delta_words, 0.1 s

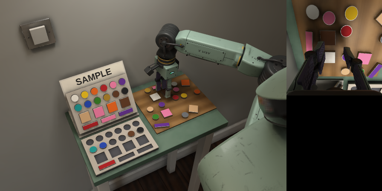R 72 780 791, -1 100 -1, 46 0 -89, 40. Base. Camera 833, -1 72 70, 100 1 0

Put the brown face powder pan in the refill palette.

R right 5 down 7 away 18 tipaway 0
